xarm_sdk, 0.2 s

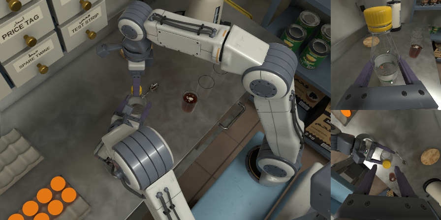R 701 -51 1172, 0 0 -100, 71 -71 0, 52. L 710 -71 1022, 37 -83 -42, -91 -40 0, 61. Camera 365 294 1929, 26 -39 -88, -74 -67 8
right.set_servo_cartesian([701.2, -50.5, 1171.9, -179.8, 0.0, 45.1])
right.set_gripper_position(551)
left.set_servo_cartesian([710.0, -71.1, 1022.2, -179.9, -64.9, -66.2])
left.set_gripper_position(648)

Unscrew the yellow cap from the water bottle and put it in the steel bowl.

right.set_servo_cartesian([701.4, -52.1, 1162.8, -179.8, -0.1, 45.1])
left.set_servo_cartesian([710.0, -71.2, 1022.3, -179.9, -64.9, -66.2])
left.set_gripper_position(543)
